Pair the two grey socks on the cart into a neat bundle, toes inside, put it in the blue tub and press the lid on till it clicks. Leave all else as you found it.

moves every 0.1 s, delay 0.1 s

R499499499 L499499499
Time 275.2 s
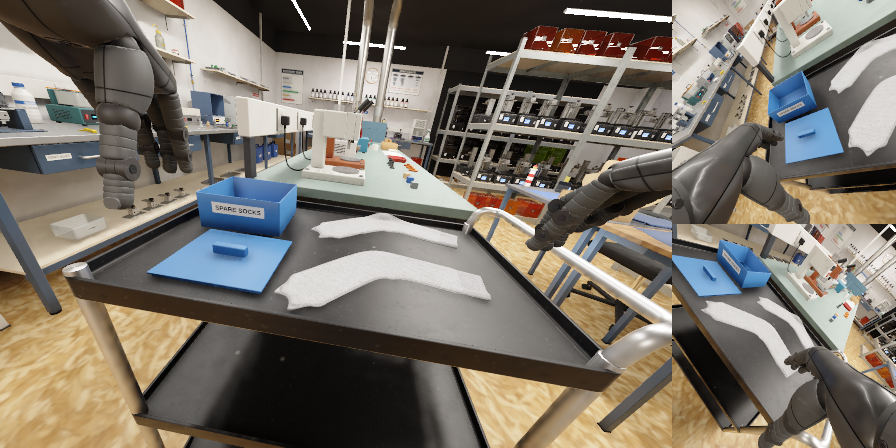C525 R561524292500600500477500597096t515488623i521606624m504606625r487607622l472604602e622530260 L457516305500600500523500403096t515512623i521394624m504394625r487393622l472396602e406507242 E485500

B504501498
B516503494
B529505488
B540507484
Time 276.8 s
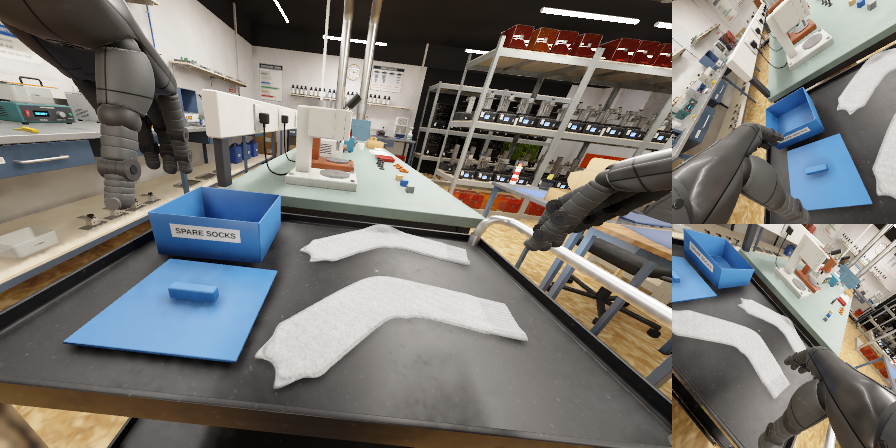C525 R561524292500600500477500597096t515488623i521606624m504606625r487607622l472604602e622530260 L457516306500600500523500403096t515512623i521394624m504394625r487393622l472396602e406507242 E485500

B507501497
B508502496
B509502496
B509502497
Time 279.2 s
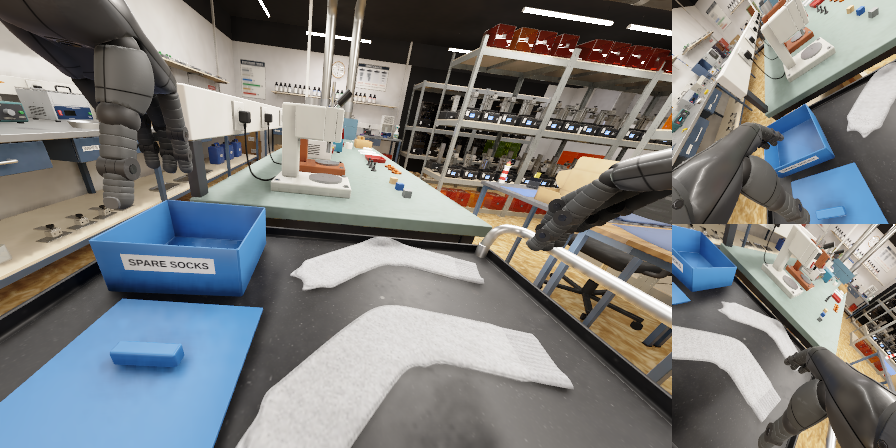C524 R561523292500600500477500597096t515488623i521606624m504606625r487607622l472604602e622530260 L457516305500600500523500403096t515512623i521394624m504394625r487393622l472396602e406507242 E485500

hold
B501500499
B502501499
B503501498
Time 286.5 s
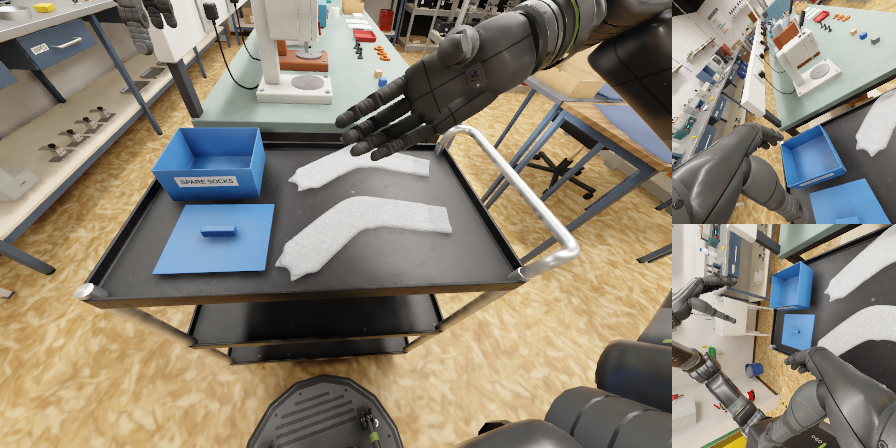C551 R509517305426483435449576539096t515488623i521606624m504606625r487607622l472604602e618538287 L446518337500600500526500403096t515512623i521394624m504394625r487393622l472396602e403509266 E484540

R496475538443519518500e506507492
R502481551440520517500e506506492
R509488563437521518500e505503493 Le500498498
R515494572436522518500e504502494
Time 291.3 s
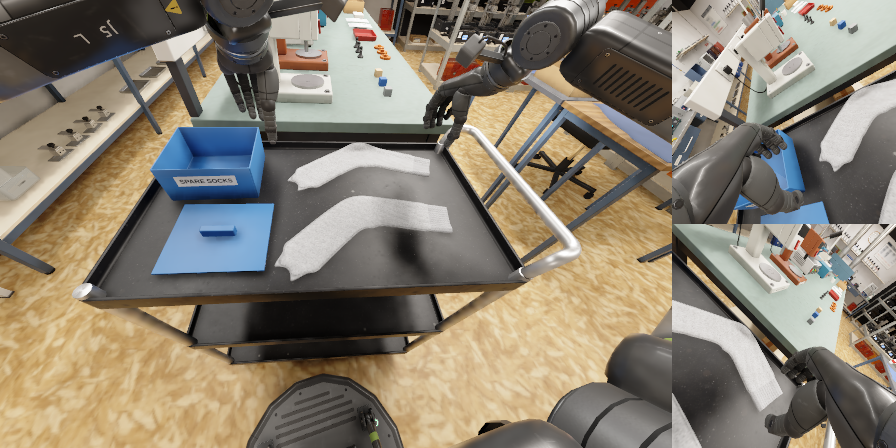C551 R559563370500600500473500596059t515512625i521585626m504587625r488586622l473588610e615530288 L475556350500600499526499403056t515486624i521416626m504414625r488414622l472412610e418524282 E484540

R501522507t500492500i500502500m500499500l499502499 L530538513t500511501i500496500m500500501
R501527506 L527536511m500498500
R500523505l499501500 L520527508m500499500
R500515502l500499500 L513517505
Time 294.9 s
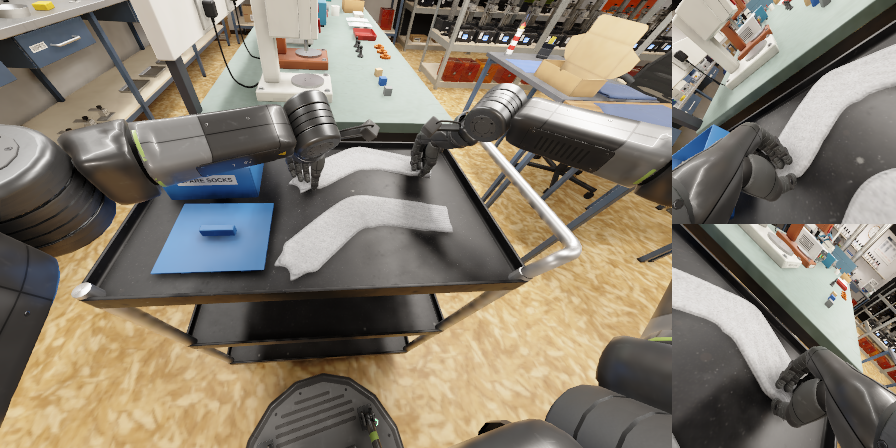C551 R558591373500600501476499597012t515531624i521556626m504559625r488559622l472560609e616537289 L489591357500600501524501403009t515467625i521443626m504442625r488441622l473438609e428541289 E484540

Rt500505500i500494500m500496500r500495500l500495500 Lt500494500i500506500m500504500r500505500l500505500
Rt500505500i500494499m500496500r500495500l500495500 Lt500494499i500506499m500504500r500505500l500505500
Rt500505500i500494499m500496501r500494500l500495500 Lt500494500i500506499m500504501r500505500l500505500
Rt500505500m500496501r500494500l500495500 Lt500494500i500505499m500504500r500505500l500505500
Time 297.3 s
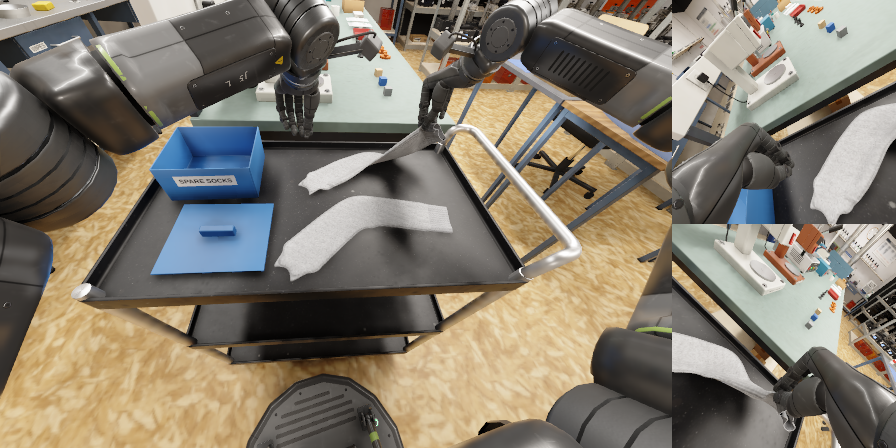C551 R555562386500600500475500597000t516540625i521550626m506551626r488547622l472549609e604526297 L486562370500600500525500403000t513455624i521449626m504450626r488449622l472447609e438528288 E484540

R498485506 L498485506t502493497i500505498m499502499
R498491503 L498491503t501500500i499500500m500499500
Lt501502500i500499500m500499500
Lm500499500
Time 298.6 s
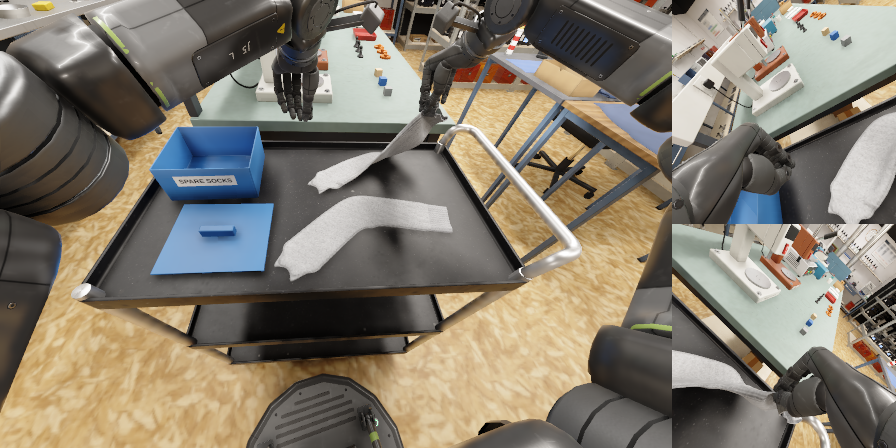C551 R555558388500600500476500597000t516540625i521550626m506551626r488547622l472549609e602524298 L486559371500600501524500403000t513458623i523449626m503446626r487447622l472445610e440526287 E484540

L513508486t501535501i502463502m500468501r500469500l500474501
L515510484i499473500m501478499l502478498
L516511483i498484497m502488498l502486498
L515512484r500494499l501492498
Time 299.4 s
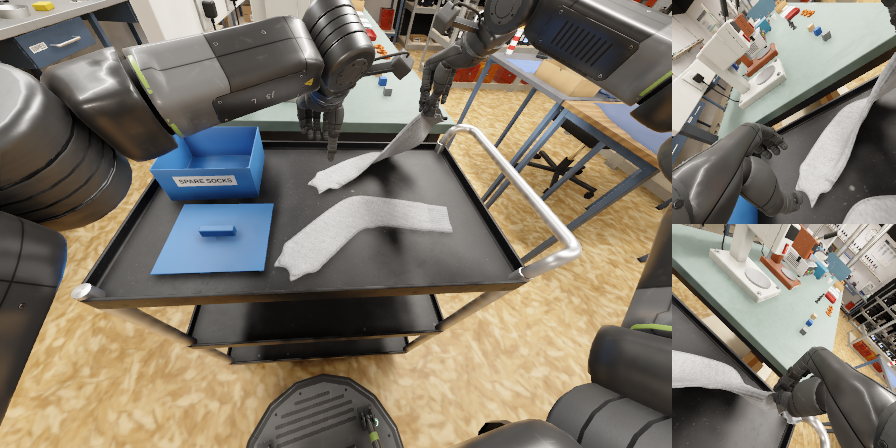C551 R555558388500600500476500597000t516540625i521550626m506551626r488547622l472549609e602524298 L498570360500600501525501403063t515493624i522414625m504414626r487414622l472412609e439530288 E484540

L507519491
L505514493
L503509494
L501504496
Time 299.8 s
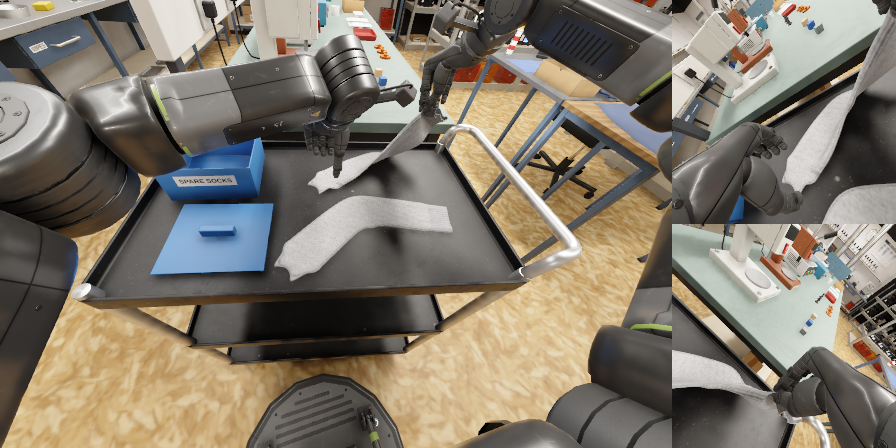C551 R555558388500600500476500597000t516540625i521550626m506551626r488547622l472549609e602524298 L500577357500600501524501403063t515492624i521414626m504414626r487414622l472412609e439533289 E484540

hold
hold
hold
L499503499t500494501i500504500m500505500r500505500l500506500
L499508499
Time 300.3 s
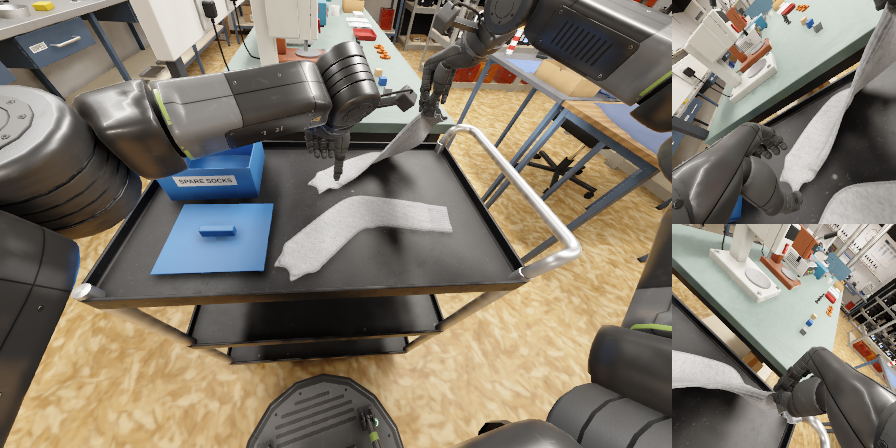C551 R555558388500600500476500597000t516540625i521550626m506551626r488547622l472549609e602524298 L500578357500600500524500403062t515491624i521415626m504415626r487415622l472414609e439533289 E484540

L499515499t500494500i500504500m500505500r500505500l500505500
L499520499i500505500m500505500r500505500l500505500
L499524499t500497500i500505500m500505500r500505500l500505500
L499522499t500496500i500505500m500506500r500505500l500505500
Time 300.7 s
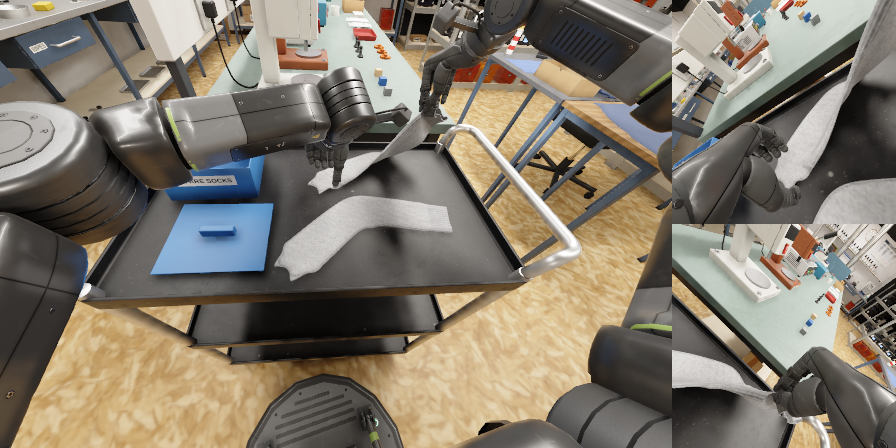C551 R555558388500600500476500597000t516540625i521550626m506551626r488547622l472549609e602524298 L500587357500600500524500403049t515485624i521421626m504422626r487422622l472422609e438537290 E484540

L499516499499500500500t500496500i500505500m500506500r500505500l500505500
L499510499t500496500i500505500m500506500r500505500l500505500
Lt500496500i500506500m500506500r500505500l500505500
Lt500496500i500506500m500505500r500505500l500505500
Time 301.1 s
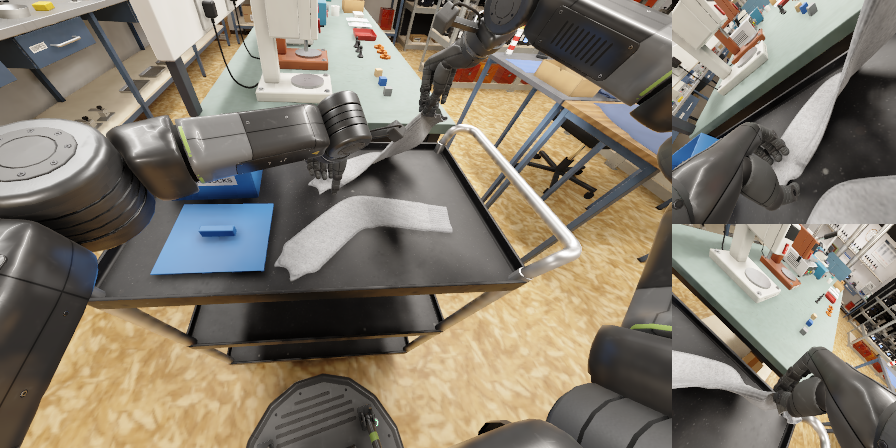C551 R555558388500600500476500597000t516540625i521550626m506551626r488547622l472549609e602524298 L500591357500600500525500403038t515481625i521427626m504429625r487428622l472428609e438540290 E484540

Lt500495500i500506500m500505500r500505500l500505500
L500502498t500495500i500506500m500505500r500505500l500505500
Lt500495500i500506500m500505500r500505500l500505500
Lt500495500i500506500m500505500r500505500l500505500
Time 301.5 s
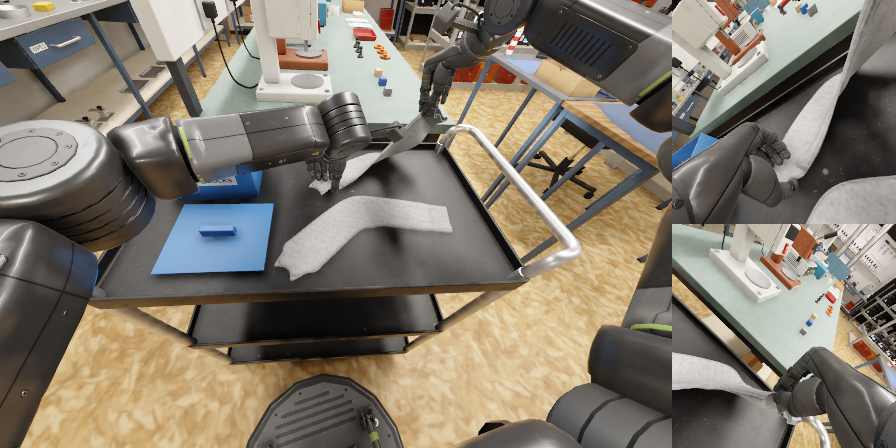C551 R555558388500600500476500597000t516540625i521550626m506551626r488547622l472549609e602524298 L500591358500600500525500403025t515475625i521434626m504436625r487434622l472434609e439540290 E484540

Lt500495500i500506500m500505500r500505500l500505500
Lt500495500i500505500m500505500r500505500l500505500
Lt500495500i500505500m500505500r500505500l500505500
Lt500495500i500505500m500504500r500505500l500505500
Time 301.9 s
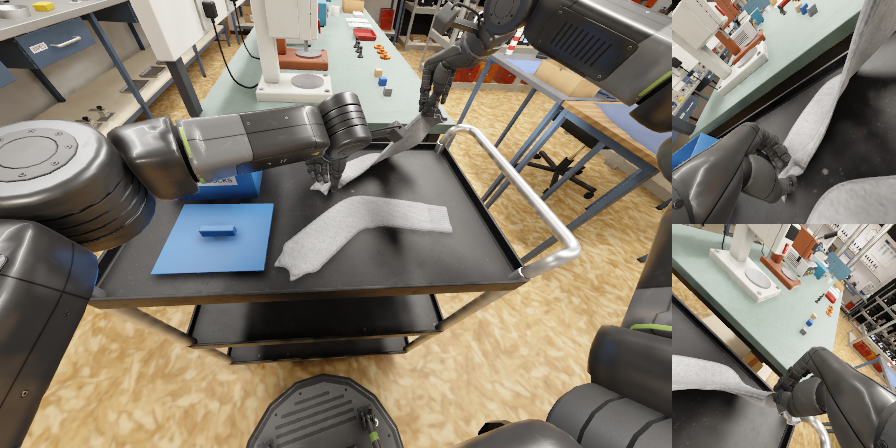C551 R555558388500600500476500597000t516540625i521550626m506551626r488547622l472549609e602524298 L500591358500600500525500403013t515470625i521441625m504442625r487440622l472440609e439540290 E484540

Lt500494500i500505500m500504500r500505500l500505500
Lt500494500i500505500m500504500r500505500l500505500
Lt500494500i500505500m500504501r500505500l501505500
Lt500494500i500505500m500504501r500506500l501506500
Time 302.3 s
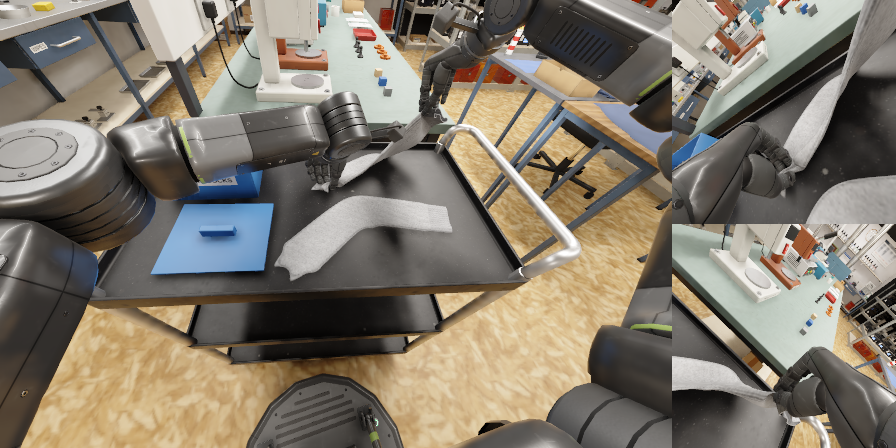C551 R555558388500600500476500597000t516540625i521550626m506551626r488547622l472549609e602524298 L500591358500600500525500403003t515464625i521446626m504447625r487446622l472446609e439540290 E484540

Lt500493499i500506499m500505500r500506500
Lt500490499i500506498m500506499r500505500
Lt501486496i500507498m500503499
Lt503469487i498515494m501507496l500501500
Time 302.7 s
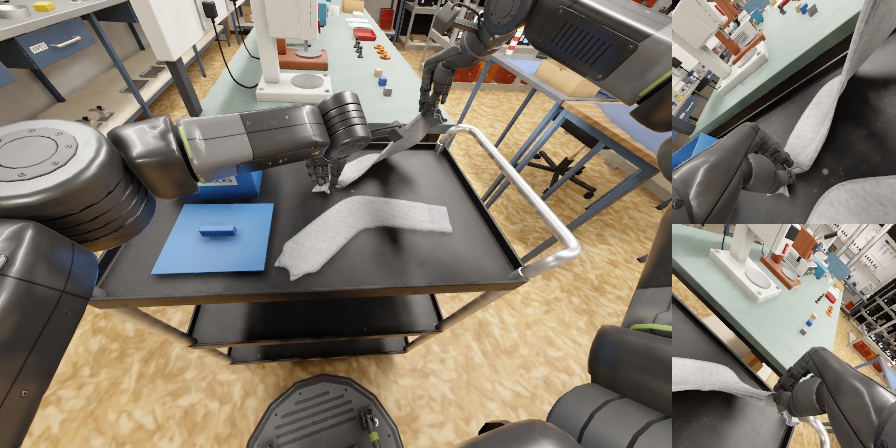C551 R555558388500600500476500597000t516540625i521550626m506551626r488547622l472549609e601524298 L500591358500600500525500403000t514464626i521449626m504450626r487452622l473450609e439540290 E484540

Lt506454475i497524488m501512493
Lt507452471i498526486m501513492
hold
hold
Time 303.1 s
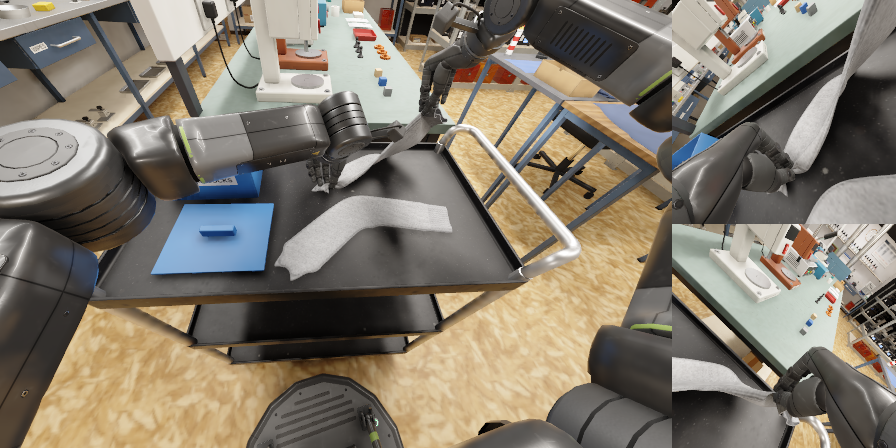C551 R555558388500600500476500597000t516540625i521550626m506551626r488547622l472549609e602524299 L500591357500600500525500403000t515462626i521450626m504449626r487453622l473451609e439540290 E484540

R500499498 L498497499
R499499497 L496491500
R499498496 L493481503
R499497495 L491472504t507454472
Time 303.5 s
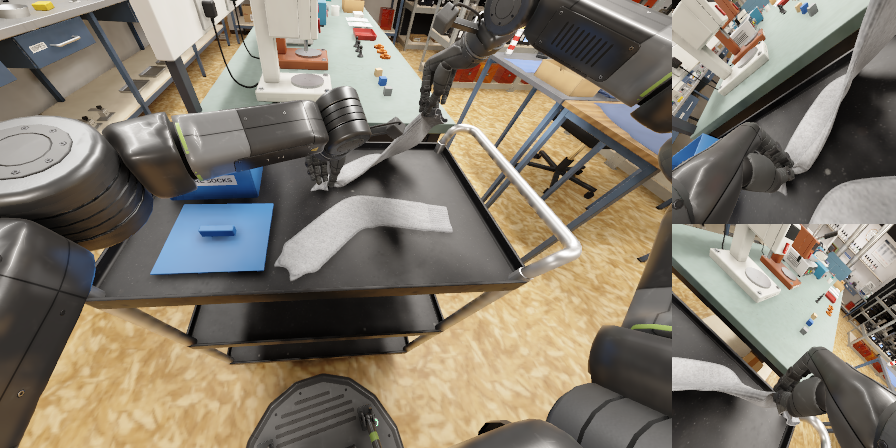C551 R555558387500600500476500597000t516540625i521550626m506551626r488547622l472549609e602524298 L499588358500600499524499403000t515461625i521449626m504449626r487453622l473451609e438538290 E484540

R499497494 L490466504
R498497494 L489466504
R497497492 L487466503
R496497490500499500500 L484467500501499500500
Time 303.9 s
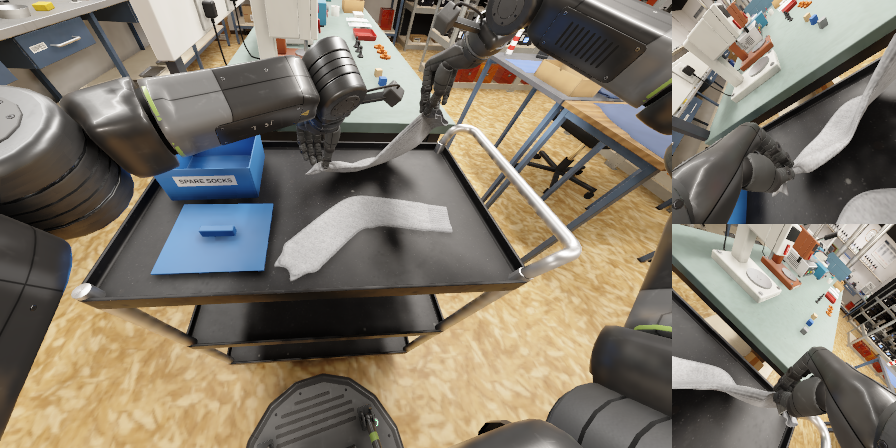C551 R554557385500600500476500597000t516540625i521550626m506551626r488547622l472549609e603524297 L495574360500600499525500403000t515461625i521449626m504449626r487453622l473451609e436531288 E484540

R494496486 L481467494500498500500e489488495
R492496484500498500500 L478468490500497500500
R491496483500497500500 L478471488
R492496483500497500500 L478473489500498500500
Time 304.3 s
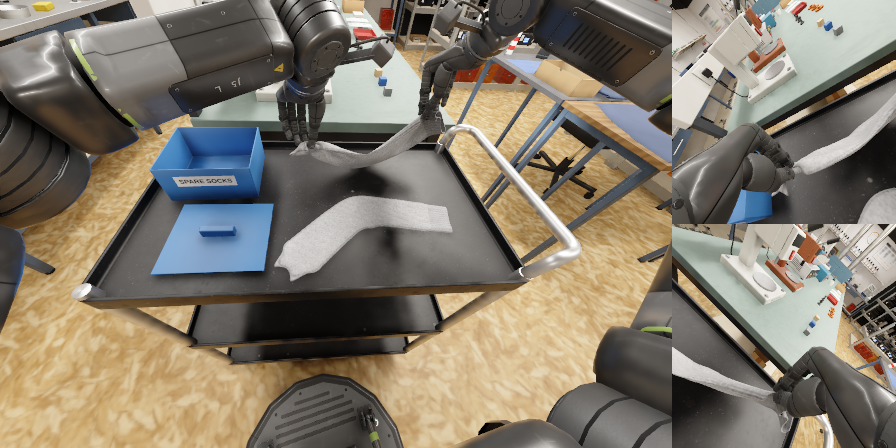C551 R551556379500600500473500596000t516540625i521550626m506551626r488547622l472549609e606524295 L486561357500600500528500404000t515461625i521449626m504449626r487453622l473451609e430526286 E484540

R494496486500498500500 L483480491500498500500
R495497491 L489486493500498500500
R497498495 L495493496
hold
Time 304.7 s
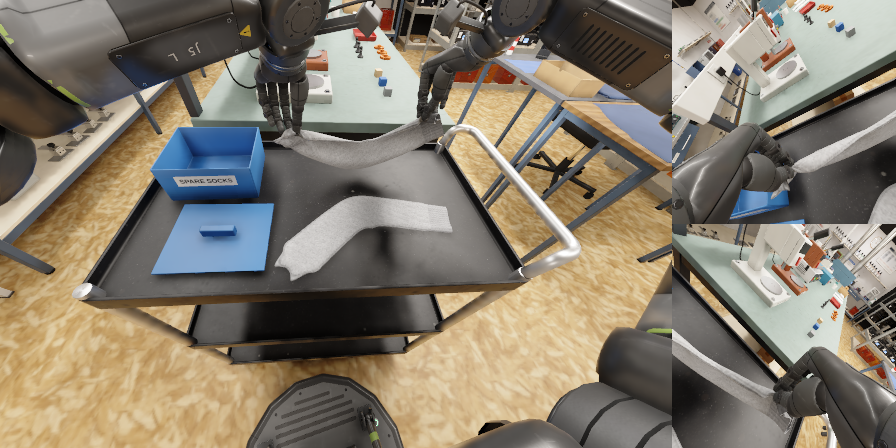C551 R550556375500600500471500596000t516540625i521550626m506551626r488547622l472549609e607524294 L482556355500600500530500405000t515458624i521447627m504449625r487453622l473451609e426523284 E484540

hold
hold
hold
Lt507458474
hold
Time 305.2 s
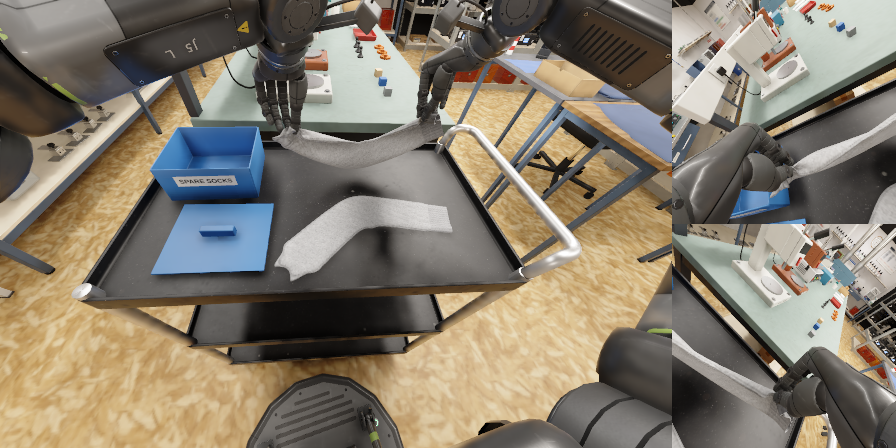C551 R550556375500600500471500596000t516540625i521550626m506551626r488547622l472549609e607524294 L481555355500600500530500405000t514457624i521447626m504448626r487453622l473451609e426522284 E484540

hold
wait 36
R499499498 L499499498
R497500495501499500500 L497500493
R495501490501498500500 L495501487500499500500
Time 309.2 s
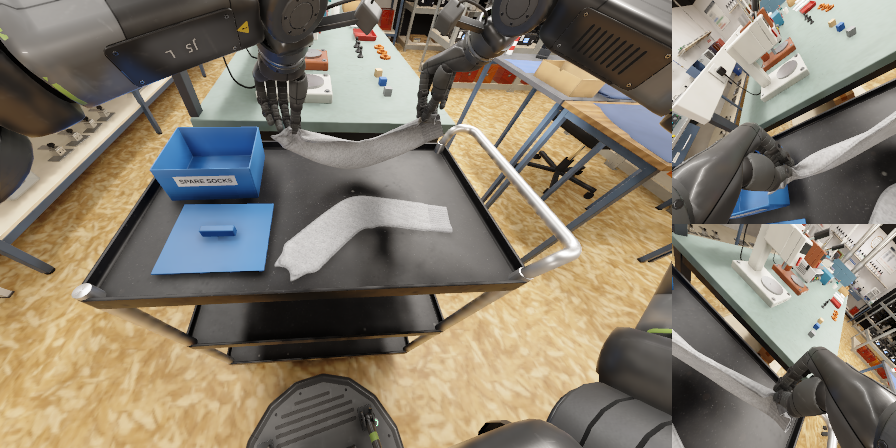C551 R549556375500600500471500596000t516540625i521550626m506551626r488547622l472549609e607524293 L481556355500600500530500405000t513457624i521448626m504447626r487453622l473451609e425522283 E484540

R491502483500497500500 L493503477500497500500
R488504478500497500500 L491505469500496500500
R489508477500497500500e507501493 L491508468500497500500
R493510478 L494510471500498500500
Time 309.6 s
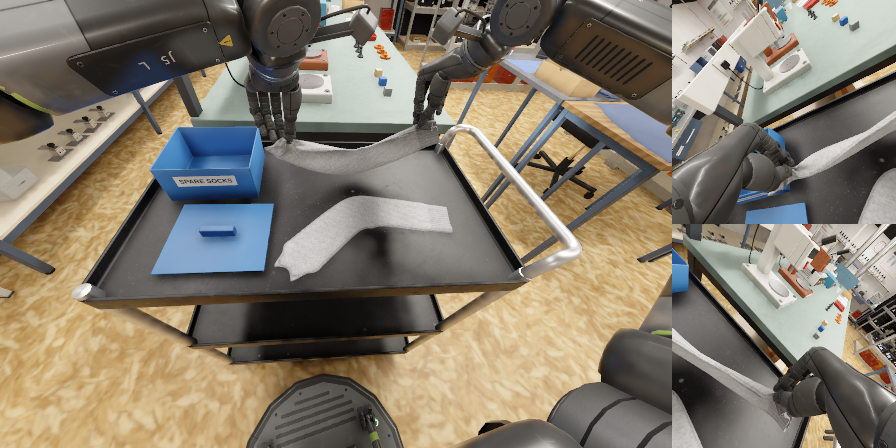C551 R546558368500600501467499594000t516540625i521550626m506551626r488547622l472549609e610525291 L478558345500600500534500406000t514457624i521448626m504447626r487453622l473451609e417522281 E484540

R498512479500499500500 L499513476
R503513479 L504513478
R507512477 L508512476
R510510473 L509510472
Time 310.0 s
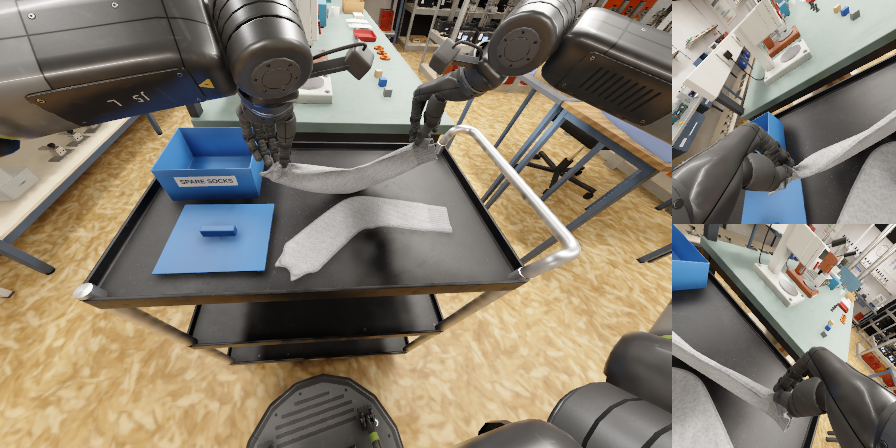C551 R546564360500600501466499594000t516540625i521550626m506551626r488547622l472549609e616529286 L479563335500600500535500406000t514457624i521448626m504447626r487453622l473451609e414524280 E484540

R510509470 L510510470
R510510469 L510510470
R510513471 L510513471e505494500
R509516473 L509516473e506492499
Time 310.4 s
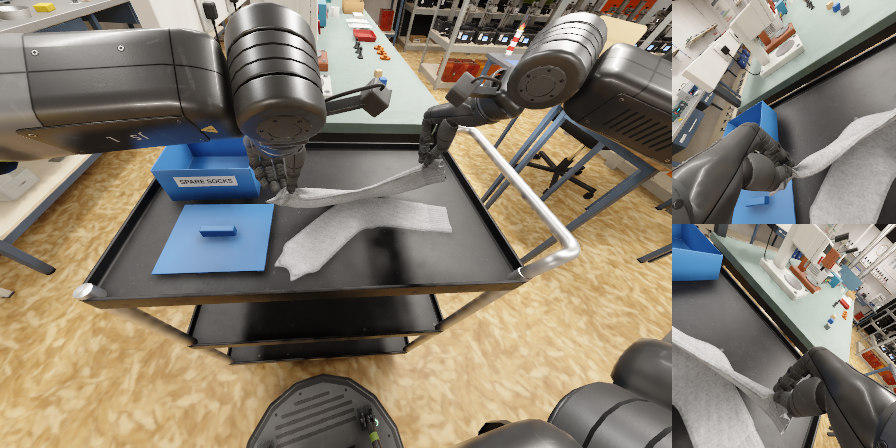C551 R550569348500600501466499594000t516540625i521550626m506551626r488547622l472549609e623537279 L483568323500600500535500406000t513457624i521448626m504447626r487453622l473451609e415523280 E484540

R508518475 L509519475e506497501
R508519476 L508520476
R507521479 L506521479
R505521483 L505520483
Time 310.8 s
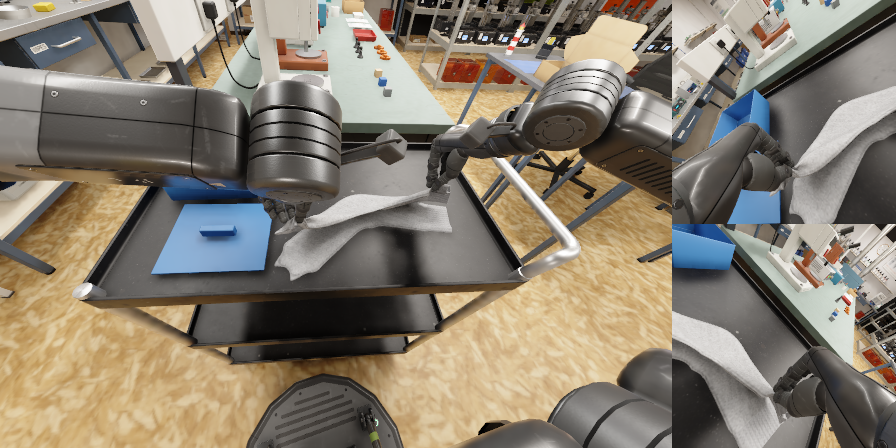C551 R554577338500600501466499594000t516540625i521550626m506551626r488547622l472549609e628544271 L487577313500600500535500406000t513457624i521448626m504447626r487453622l473451609e417523282 E484540

R504519486 L505519486
R503517489 L504518488
R502513491 L502514491
R501508494 L501509495
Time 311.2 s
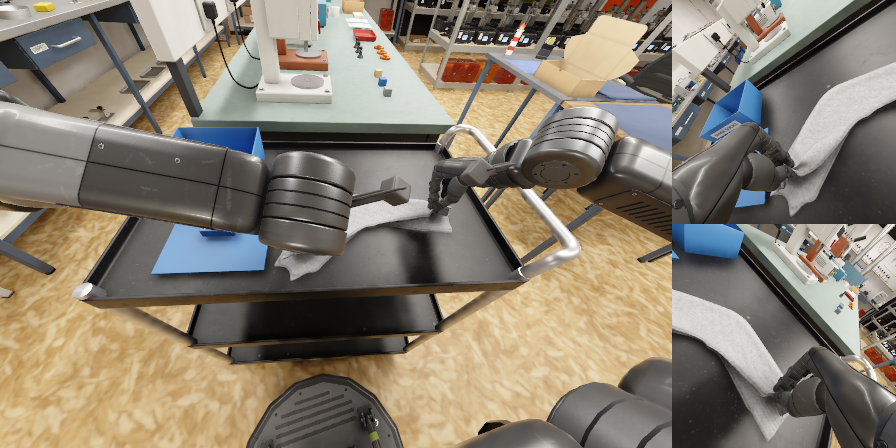C551 R556585333500600501466499594000t516540625i521550626m506551626r488547622l472549609e630549266 L489585308500600500535500406000t513457624i521448626m504447626r487453622l473451609e419526283 E484540

R500504497 L500504497
hold
hold
hold
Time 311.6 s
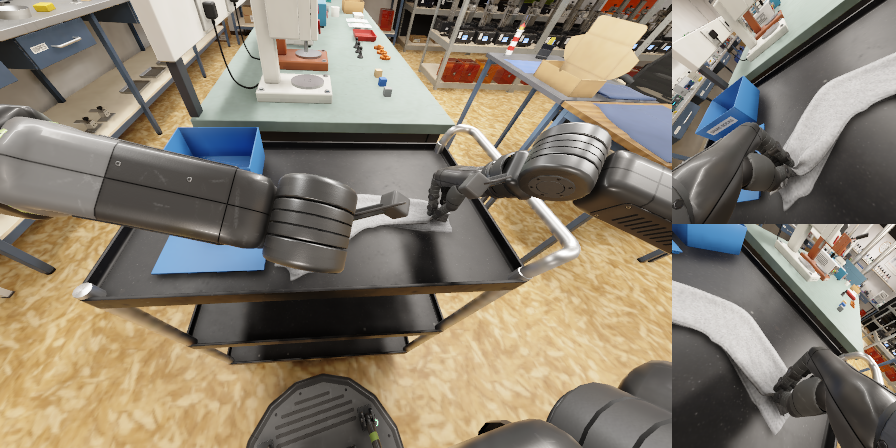C551 R556587332500600501466499594000t516540625i521550626m506551626r488547622l472549609e630550266 L489587307500600500535500406000t513457624i521448626m504447626r487453622l473451609e419527284 E484540

R500497498t505540477i497478489m499489494r500502500l500501500 L500497498t507464478i497523488m501513493r500498500l499498500
R500495499t502519491i499497498m499501498r499511501l499507501 L500496498t504484491i499507496m501502496r500492500l498491501
R499494499t500494499i500512500m498513500r499520500l499519501 L499495499t502510499i500488500m501488499r500482500l499484501
R499494499t499484500i499518501m499516500r500520500l500518500 L499495499t502519501i499483501m501485500r499480500l500482500
R499494499t500480501i500521500m499516500 L499495499t503522502i499482499m501485500r500486500l501488499
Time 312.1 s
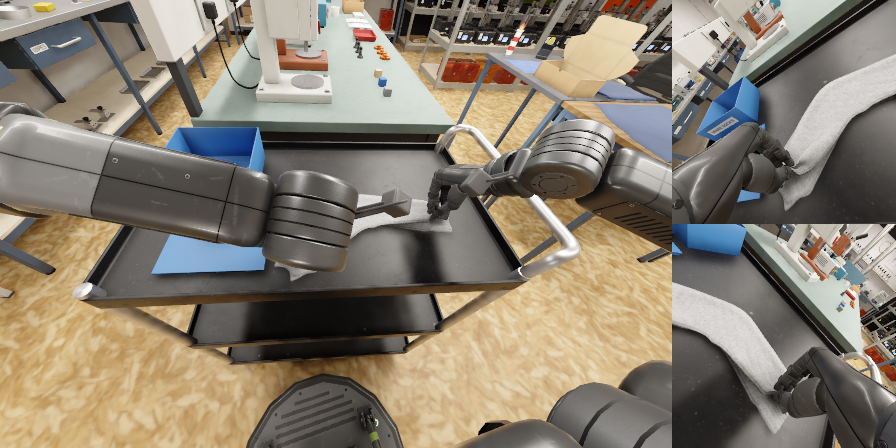C551 R556586332500600500466499594002t515540623i521556626m504559625r487560622l471561610e630549266 L489586307500600500535500406002t513459622i522443626m504441625r487441622l471440610e419526284 E484540

R500495499t500486501i500511499m500508500l501507499 L499495499t501515501i499489499m501492500r501493500l501493499
Rt500495500i500503499 Lt500505500i500497499m501498499l501495499
R499498499t500501500l501503500 Lm500501500
Rt500501500 L500499499t500499500l500498500
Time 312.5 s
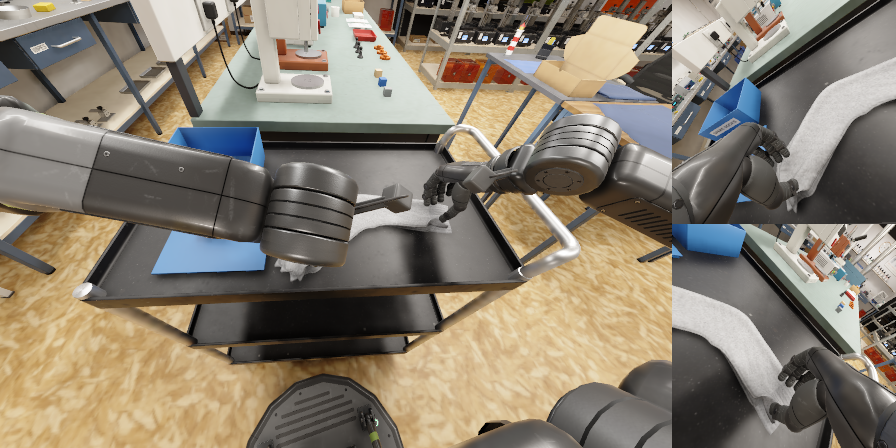C551 R556585332500600501466499594032t515523624i521571625m504570625r487569622l472571609e630549266 L489584307500600500535500406032t515477624i521429625m504430625r488431622l472429609e419526283 E484540

Ri500499500 Li500501500
hold
R500494499500498500500t500494500i500505500m500505500r500506499l500505500 L499494499t500506500i500494500m500493500r500493500l500494500
R499486499500496499500t500489500i500511500m500511500r500512499l500510500 L499487499t500512500i500488500m500488500r500488500l501491500
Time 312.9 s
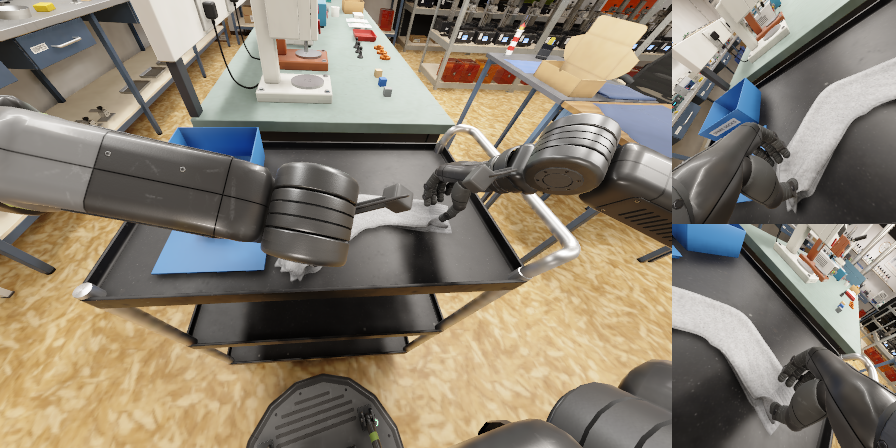C551 R556584332500600500465500594032t515523624i521570625m504571625r487570622l473573610e630549266 L489584307500600500535500406033t515477624i521429625m504429625r488429622l472427609e419525283 E484540

R497478498500492499500t500484500i500516500m500516500r500516500l500516500 L495478498t500517500i500483500m500483500r500486500l500484500e496484493
R492474495499487499500t500484500i500516500m500516500r500516500 L489471496t500518500i500482500m500483500r500484500l500483498e491471484
R485476492500484499500 L479470494t500518500i500482500m500482500r500482500l500484496
R477486489500482499500l500504499 L468477492500501500500t500518500i500483500m500482500r500483499l500486494
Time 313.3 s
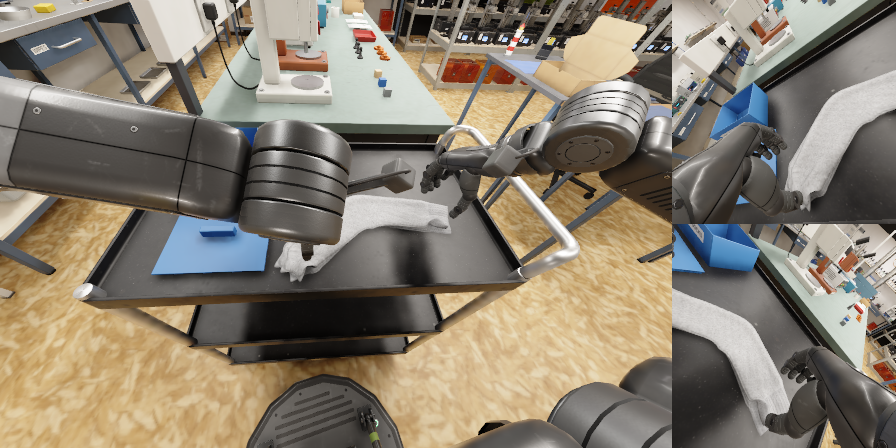C551 R553575331501600500449501586068t515506625i521589626m504589625r487589622l472589609e629546269 L485574306500600500535500406075t515498624i521407626m504408626r488409622l472407608e414517278 E484540

R472494488499481498500 L460484491500502500500t500515499i500487499m500485500r500487499l500489495
R470498488499481498500t500499500 L457486491500503500500r500491500
R470499487500481499500e492485512 L456487490r500494500
R470500486500481499500 L458487490500502500500
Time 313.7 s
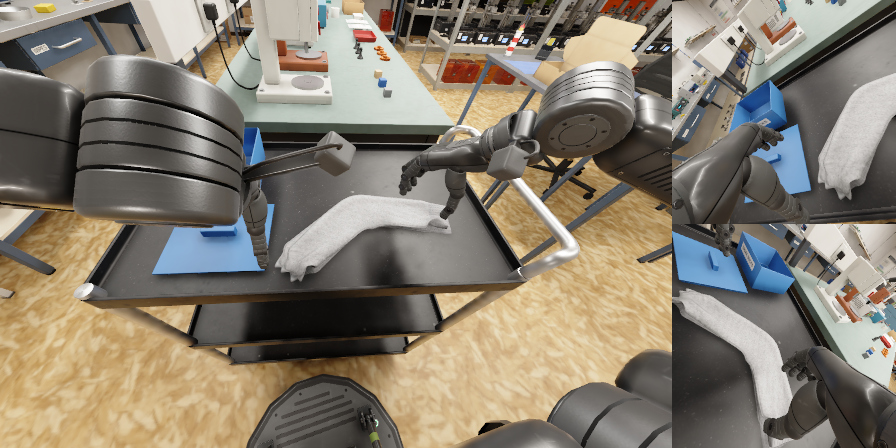C551 R541574326504600500428503569072t515503624i521590625m504590625r487590621l472592608e626540275 L468568303500600500532500405096t515512623i521396625m504394626r488394622l472396602e397517267 E484540

R470500486500480499500 L458487490500502500500
R470500486499480499500 L457487490500502500500
R470500487499481499500 L457488490500502500500
R470500486499481499500 L456488490500502500500e470511458
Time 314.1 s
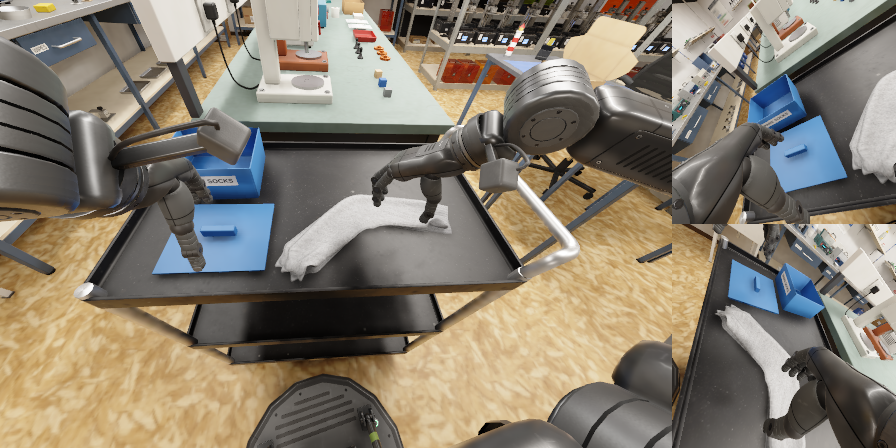C551 R529574321506600501411505545072t515503625i521590625m504590625r487590621l472592608e620534283 L450563299501600500529500404096t515513623i521396625m504393626r488394622l472396602e381522252 E484540

R470500486500481499500e481483520 L456487490500502501500e472512456
R470499486500481499500 L457487490500502501500e476513458
R470499486500481499500 L457487490500502500500
R470501486499480499500 L457488490499502500500
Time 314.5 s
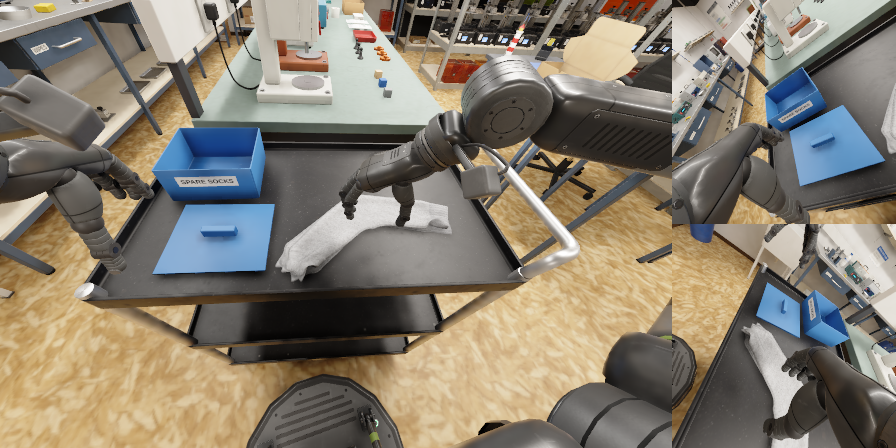C551 R516575315508600502402507518072t515503625i521590625m504590625r487590621l472592608e612527292 L432558296500600500526500403096t515513623i521396625m504393626r488393622l472396602e371528233 E484540

R470500487499481499500 L457488490500503500500
R471500487499481499500 L457488491
R471500486500481499500e470491520 L458487490500502500500
R471500486500480499500e467492520 L458487490500502501500
